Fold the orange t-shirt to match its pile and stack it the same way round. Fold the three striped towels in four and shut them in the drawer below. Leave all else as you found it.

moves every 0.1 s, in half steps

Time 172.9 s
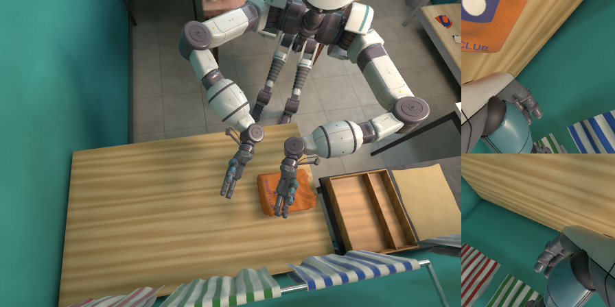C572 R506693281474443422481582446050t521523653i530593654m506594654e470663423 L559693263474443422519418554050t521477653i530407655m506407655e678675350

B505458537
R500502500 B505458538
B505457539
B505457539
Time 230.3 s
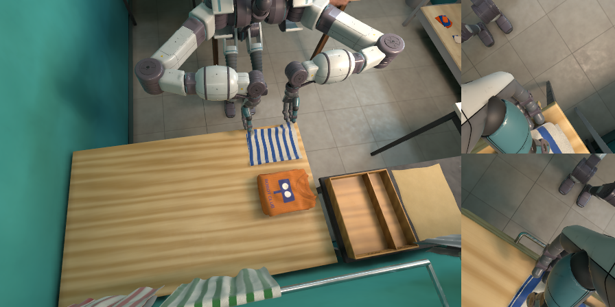C572 R533744369512565425490576564026t521535653i530581654m506581655e424685398 L591744383513557419509418443027t521465653i530418655m506419654e688685441

R496502485510500502500
R497506483510500502500
R496512485508500501500
R496516485508500501500
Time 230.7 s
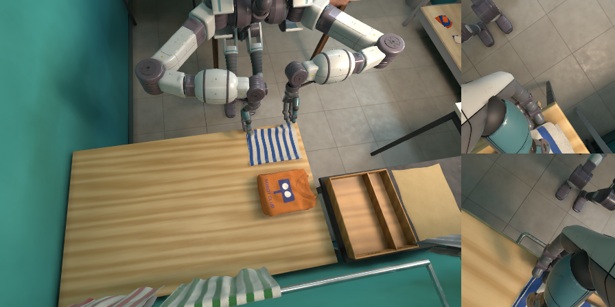C572 R532746366511570430489571569026t521535653i530581654m506581655e424685397 L591744383513557419509418443027t521465653i530418655m506419654e688685441

R499520492506500501500
R501518496504500501500
R500516500e504500499
R500510500
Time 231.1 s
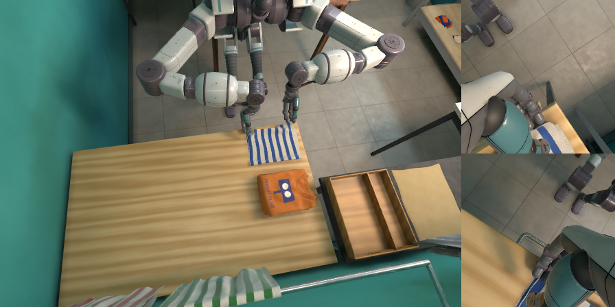C572 R532749365511572431489569571025t521535653i530581654m506581654e424687397 L591744383513557419509418443027t521465653i530418655m506419654e688685441

R499506504
R499504508
R498504514
R497502518m500503501
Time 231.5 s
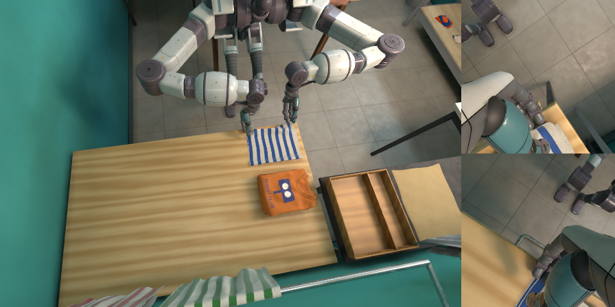C572 R532749367511572431489569571024t521535653i530581654m506579654e424686397 L591744383513557419509418443027t521465653i530418655m506419654e688685441

R495502519m499504501
R495502517
R498502514
R500498510
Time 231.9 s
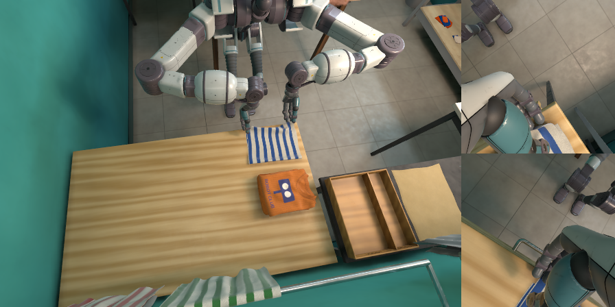C572 R531750370511572431489570571026t521535653i530581654m505582655e423687398 L591744383513557419509418443027t521465653i530418655m506419654e688685441

R503490509
R505482507
R507482509496500499500m501499500
R510488516492500499500
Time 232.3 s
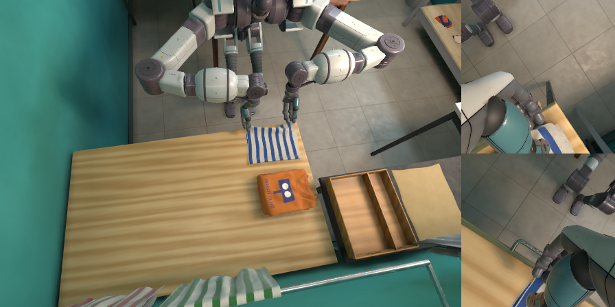C572 R532747372511571430489571570026t521535653i530581654m506582655e424686398 L591744383513557419509418443027t521465653i530418655m506419654e688685441

R510494526488500498500
R509498532488500498500
R505500531490500498500
R504500525492500499500
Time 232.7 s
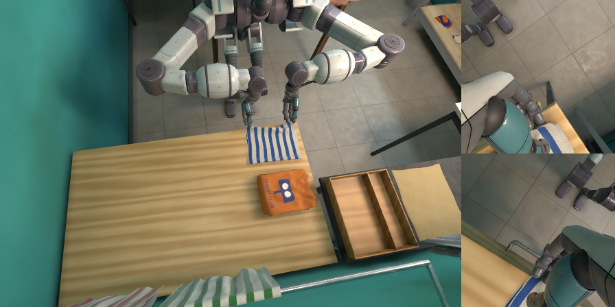C572 R533746378512565425490576564026t521535653i530581654m506582655e424686397 L591744383513557419509418443027t521465653i530418655m506419654e688685441

R502500514
hold
hold
hold
R501502506t500496500i500504500m500504500e502494498 L502502502502500500500
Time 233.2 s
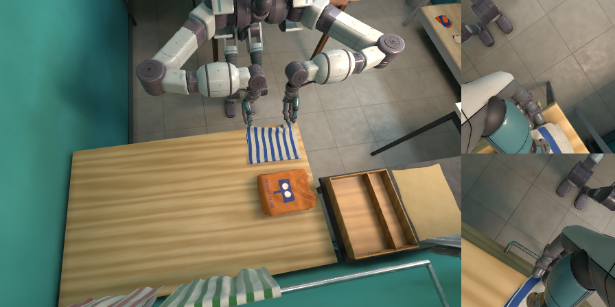C572 R534746379512564424490577563026t521535653i530581654m506582655e425686397 L591744383513557419509418443027t521465653i530418655m506419654e688685441

R504504515498500500500t500493500i500507500m500507500 L501504504
R507508521496500499500 L501506506504500501500
R507510521496500499500 L501508506506500501500
R506514515496500499500 L501510504506500501500
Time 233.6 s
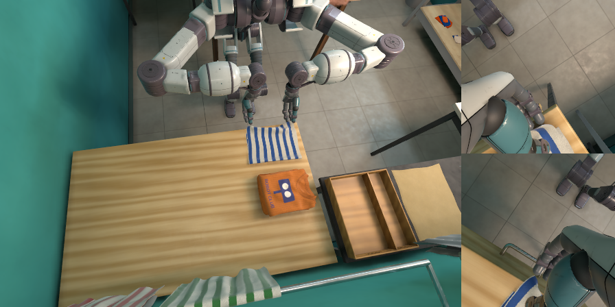C572 R535747383512563423490578562039t521528653i530588654m506588655e426686396 L591746384512560421509420441027t521465653i530418655m506419654e688685441

R505516509496500499500 L502510500506500501500
R505522505496500499500 L502510498
R506526501 L503510494
R504528499498500500500 L503510494
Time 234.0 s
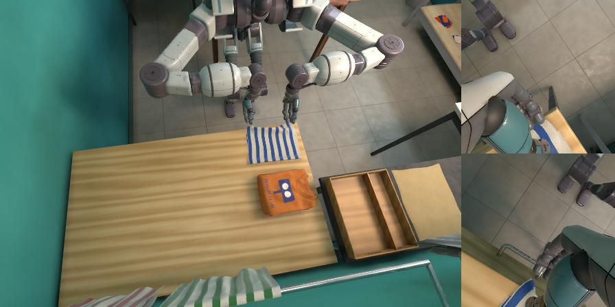C572 R536751384512561421491579560040t521528653i530588654m506589655e427689395 L592748384512562422509421439027t521465653i530418655m506419654e688686441

R504528499496500499500 L501508492
R502526498 L501504492
R503520496 L502502490
R504514490498500500500 L502500488
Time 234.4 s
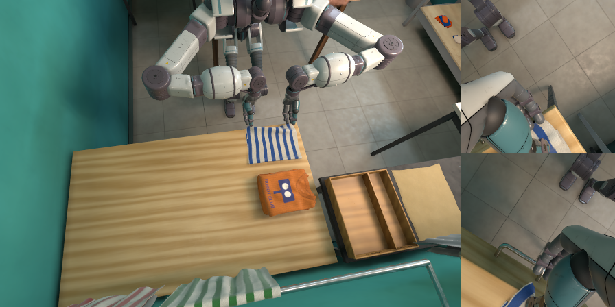C572 R536756383513559420491581559040t521528653i530588654m506589655e428692395 L592749382512562422509421439027t521465653i530418655m506419654e688687441

R504510485 L502502488
R503508478 L502500488e496494497
R504504474 L502500488e496492497
R504498476504500501500 L502498488
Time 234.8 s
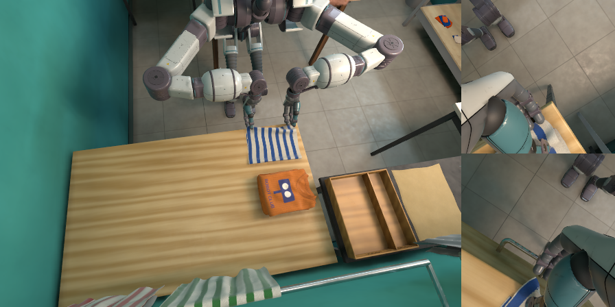C572 R537758379513559420491581558040t521528653i530588654m506589655e429693395 L592749379512562422509421439027t521465653i530418655m506419654e688686441

R503492480508500501500 L502500488
R503484482510500502500 L502500486
R502478484514500502500 L503500482
R502476488516500502500e505476497 L505502483498498500500
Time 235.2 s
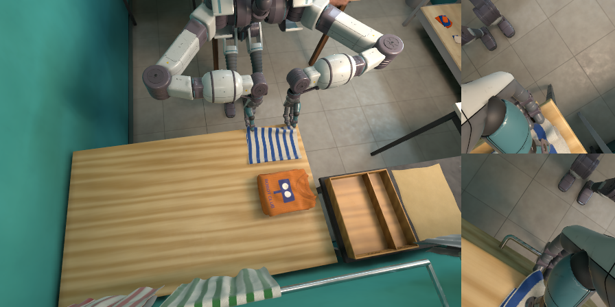C572 R538755376512564424490577563040t521528653i530588654m506589655e429691394 L592748378512562423509422438026t521465653i530418655m506419654e687686440

R502476490516500502500e505476497 L505502483m500500501
R503480494514500502500 L504500488
R502482498510500502500 L501500492
R500490498506500501500 L501500496m500498501
